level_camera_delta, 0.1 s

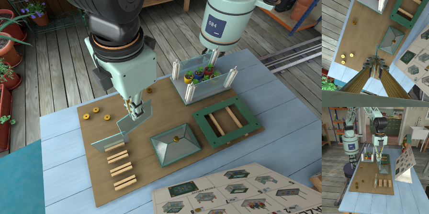R -79 435 236, -2 100 -2, 66 -1 -75, 1. Base. Camera 680, -1 86 50, 100 1 0

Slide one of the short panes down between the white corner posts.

R549487542502481498499 B500500500
